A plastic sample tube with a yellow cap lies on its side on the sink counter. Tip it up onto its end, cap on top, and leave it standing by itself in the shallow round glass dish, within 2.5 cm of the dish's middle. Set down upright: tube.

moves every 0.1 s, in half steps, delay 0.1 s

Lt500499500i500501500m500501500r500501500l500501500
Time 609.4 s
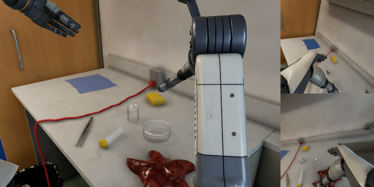C522 R525547367458565563587508549096t515488623i521606624m504606625r487607622l472604602e515568282 L451523427580560510519490402096t515512623i521394624m504394625r487393622l472396602e364533407

L502504499502504504500
L506512500503510507500t500499500i500501500m500502500r500502500l500501501
L513522499505516513500l500502501
L516530498508522518500t500498501i500502501m500502500r500502500l501503502
L520534496509528522500t500499501i500501501l500500501
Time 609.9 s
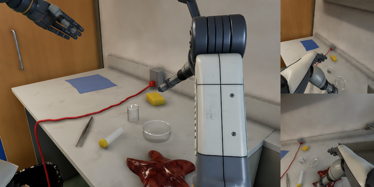C522 R525547367458565563587508549096t515488623i521606624m504606625r487607622l472604602e515568282 L453527426576565504511494401096t515511623i521396624m504396625r487395622l472398603e363532406

L520536496510530524500t500498501i500502501m500502500r500502500l500500501
L518536497511528521500r500501500
L516536498510528520500t500498500i500499500r500501500
L516536496512530519500t500496501i500499500r500501500
L516538496512530519500t500491502i500503501m500502500r500502500l500501501
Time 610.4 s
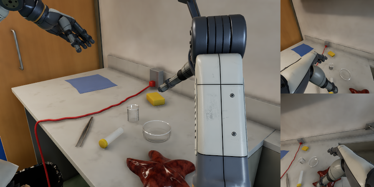C522 R525547367458565563587508549096t515488623i521606624m504606625r487607622l472604602e515568282 L457537425560580492484503401095t515507624i521398625m504398625r488397622l472399604e366536408

L514538497512530519500t500498500i500499500m500501500
L513540495511530517500t500494501i500502501m500502500r500502500
L511540495511530517500t500503499i500502500m500502500
L511540495513532516500t500502499m500503500r500502500l500501501
L511538495512532514500t500501500i500499500m500501500
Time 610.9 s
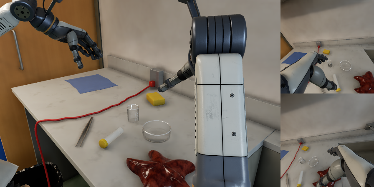C522 R525547367458565563587508549096t515488623i521606624m504606625r487607622l472604602e515568282 L460548424542590487455508411087t515502625i521401626m504400625r488400622l472400605e367538408

L509540496512530514500t500493501i500502501m500503500r500502500l500502501
L509542496514532514500t499500500i500503500m500502500
L509542496515532511500t500495500i500503500m500502500r500502500
L507540497515532511500t500503499i500500499
L507540497515532511500t500499500i500499500m500502500r500502500l500501501
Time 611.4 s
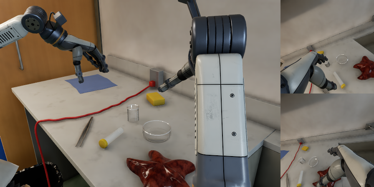C522 R525547367458565563587508549096t515488623i521606624m504606625r487607622l472604602e515568282 L462560423527596488429511430081t515499625i521403626m504403625r488403621l472403606e368541408

L507542497515532511500t500491501i500504501m500505500
L506544498515532509500t500498500i500501500m500501500r500502500l500502501
L506544498515534509500t500491500i500505500m500502500
L505544496516534508500t500504499i500500499r500502500
L505544496516532507500i500501499m500501500
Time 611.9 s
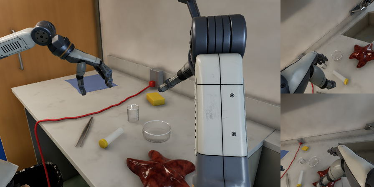C522 R525547367458565563587508549096t515488623i521606624m504606625r487607622l472604602e515568282 L464571422515599496410511457071t515493625i521407626m504407625r488405621l472405607e369544408

L506544498516532507500t500501499i500498499m500502500r500502500l500501501
L506544498518532506500t500492500i500502500m500503500
L503542497517532504500t500498500m500502500r500502500l500502501
L502544495517532504500t500494500i500506500m500503500
L503546497519532503500t500504500i500500499m500501500r500502500l500502501
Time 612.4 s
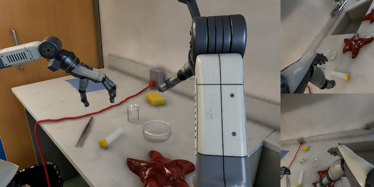C522 R525547367458565563587508549096t515488623i521606624m504606625r487607622l472604602e515568282 L465583422510599507401511488069t515493625i521408626m504410625r488408621l472407608e370548408

L503546497519532503500i500501500
L503546497519532503500t500504499i500501500m500501500r500502500
L500546496518532501500
L500544496518532501500l500501500
L502544495520532501500t500497500i500502500m500502500r500502500
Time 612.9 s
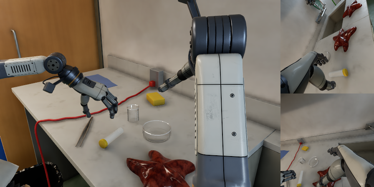C522 R525547367458565563587508549096t515488623i521606624m504606625r487607622l472604602e515568282 L465596421512597522402507520069t515495624i521411625m504411625r488410621l472409608e371552407

L502544495520530501500t500498500m500501500l500502501
L500544494519528499500t500495500i500502500m500501500r500502500
L498542494517528499500t500498500m500501500l501502501
L498532494514522498500t500496500i500502500r500502500
L500522496511516500500t500501500i500501500m500502500
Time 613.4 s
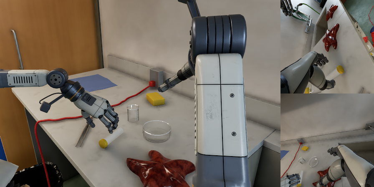C522 R525547367458565563587508549096t515488623i521606624m504606625r487607622l472604602e515568282 L466607420519592534411502546063t515491624i521414625m504413625r488413621l472411609e371555406

L499514498506510500500m500501500
hold
hold
L501504502t500498500i500501500m500501500r500501500l500499500
L508530508t500496500i500502500r500504500l500504500
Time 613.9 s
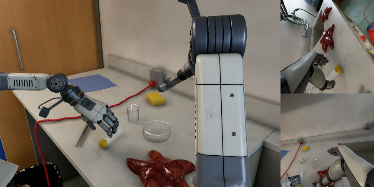C522 R525547367458565563587508549096t515488623i521606624m504606625r487607622l472604602e515568282 L466610420522591536414500551063t515492624i521414625m504414625r488414621l473412609e371556405

L514554514t500490500i500505500m500502500r500506500l500506500
L513558516t500495500i500505500m500505500l499507499
L511544515t500491500i500510500m500511500r499510500l499505498
L506526508t500490500i500512500m500512500r499512500l500508499
L504510505t500490500i500512500m500512500r500512500l500512500
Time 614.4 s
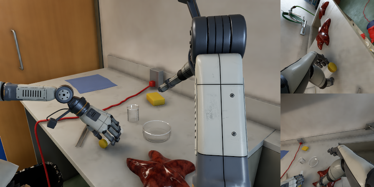C522 R525547367458565563587508549096t515488623i521606624m504606625r487607622l472604602e515568282 L469622424522591536414500551043t515482624i521424625m504423625r487424622l472421609e376563404

Lt500491500i500512500m500512500r500511500l500513500
Lt500492500i500505500m500505500r500505500l500505500
Lt499501500m500505500r500504500l500503500
Lt500495498i500504499m500502499r500504500l500504500
Lt501486496i500508498m500504498
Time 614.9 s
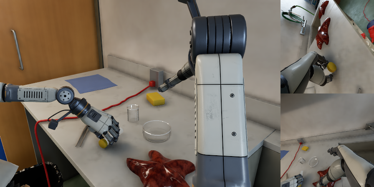C522 R525547367458565563587508549096t515488623i521606624m504606625r487607622l472604602e515568282 L469622424522591536414500551025t515475625i521434626m504434626r487437622l472434609e377564404

Lt502478494i500511497m500504498
Lt502480494m500505498r501503499
L500490500498498501500t501480494i499512496m500507498l500502500
L500474500493494499500i499513496
L502454504483488496500
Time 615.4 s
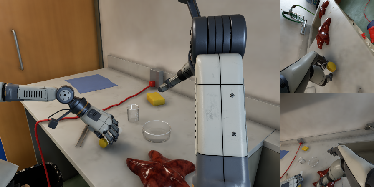C522 R525547367458565563587508549096t515488623i521606624m504606625r487607622l472604602e515568282 L469621424521591535413501550022t516472624i521435625m504434625r488439621l472439609e376564404

L504442505474482495500
L509436505471478492500
L509438505471478492500
L509450507474480494500
L511464506479484496500
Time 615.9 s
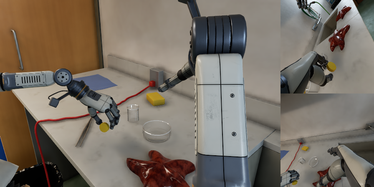C522 R525547367458565563587508549096t515488623i521606624m504606625r487607622l472604602e515568282 L471605424523596517407516532022t516472624i520435625m504435625r488440621l472440609e375559406

L508482503488490496500
hold
hold
L505492502493496499500
L512484504483488496500
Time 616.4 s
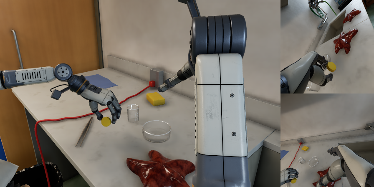C522 R525547367458565563587508549096t515488623i521606624m504606625r487607622l472604602e515568282 L472602425524597510405521524022t516472624i520435625m504435625r488440621l472440609e376559406

L521476509476482495500
L528472510474480494500
L533470512471478492500
L535472512471478492500
L535474512471478492500
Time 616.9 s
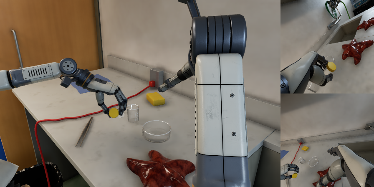C522 R525547367458565563587508549096t515488623i521606624m504606625r487607622l472604602e515568282 L479595427530595492405530501022t516472624i520435625m504435625r488440621l472440609e380561407

L536478513471476492500
L538480513471476492500
L539482512471478492500
L539486512471478492500
L540488514473476492500
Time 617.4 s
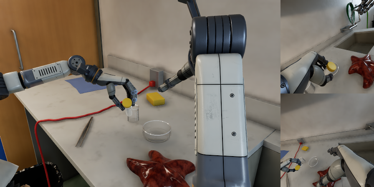C522 R525547367458565563587508549096t515488623i521606624m504606625r487607622l472604602e515568282 L490589430540588473410533472022t516472624i520435625m504435625r488440621l472440609e389563408

L540490514471476492500t499480494r500501500e526504500
L539492512471478492500
L541496511470478491500
L541500511471478492500
L542502513471476492500r500503499
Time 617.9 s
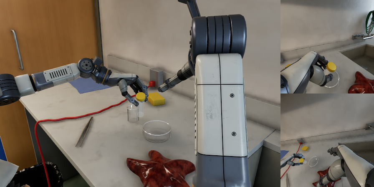C522 R525547367458565563587508549096t515488623i521606624m504606625r487607622l472604602e515568282 L501586433554574460421528446022t515472624i520436625m504435626r488439622l472440609e397565407

L541508511471476492500
L539516510471478492500
L536524509473478492500
L529534508473476492500
L520542507472476494500
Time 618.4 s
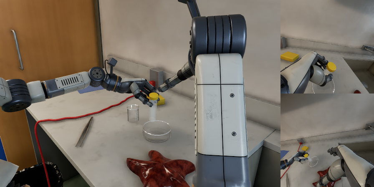C522 R525547367458565563587508549096t515488623i521606624m504606625r487607622l472604602e515568282 L512590436568558455436515424022t515472624i520436625m504435626r487440622l472440609e406569405

L512544504476480495500
L507546501481486495500
L503538501
L500530500497498499500
L500524500
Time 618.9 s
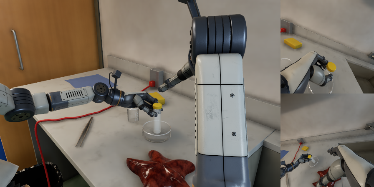C522 R525547367458565563587508549096t515488623i521606624m504606625r487607622l472604602e515568282 L515600437576547455447504415022t515472624i520436625m504435626r487440622l472440609e410574400

L500524500
L500520500
L499516498
hold
hold
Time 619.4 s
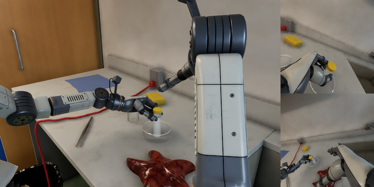C522 R525547367458565563587508549096t515488623i521606624m504606625r487607622l472604602e515568282 L515604437577546455448504415022t516472624i521436625m504435625r488440621l472440609e412576398

hold
Lt500490498i500506499m500503499r500501500
Lt499500500i500501500m500500501r500500501
Lt500502500i500498500m500498500r500498500l500498500
L499510498t499504500i500496500m500496500r500495500l500495500
Lt499509499i500489499m500490499r500489499l499486500
Lt499511500i500488500m500489500r500484500l501486501
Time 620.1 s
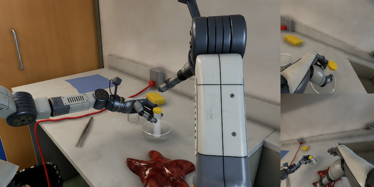C522 R525547367458565563587508549096t515488623i521606624m504606625r487607622l472604602e515568282 L515606436576547455448504415029t516476624i521432626m504431626r487436622l472436609e412577397

Lt499507500i500492500r500488500l500487500
Lm500497500r500493500l501492500
hold
hold
L495496504t500502500i500497500m500497500r500497500l500497500
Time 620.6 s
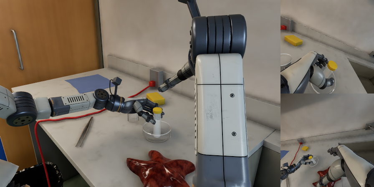C522 R525547367458565563587508549096t515488623i521606624m504606625r487607622l472604602e515568282 L515606436576547455448504415048t515485624i521422626m504422626r487422622l472419610e412577397

L488492507
L476486514t500505500i500495500m500495500r500495500l500496500
L464476523i500497500
L452458531t500505500i500496500m500496500r500496500l500496500
L440442538r500497500e442472528
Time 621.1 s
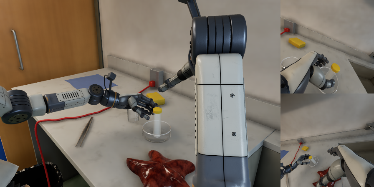C522 R525547367458565563587508549096t515488623i521606624m504606625r487607622l472604602e515568282 L509601440576547455448504415058t515490624i521417626m504417626r487416622l472414610e408576399

L440434538
L448430532
L465448521
L482474509
L496494502
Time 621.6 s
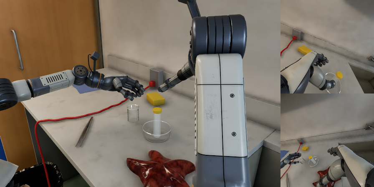C522 R525547367458565563587508549096t515488623i521606624m504606625r487607622l472604602e515568282 L496586448576547455448504415062t515492624i521415626m504415626r487414622l472412609e395568405

hold
hold
hold
hold
hold
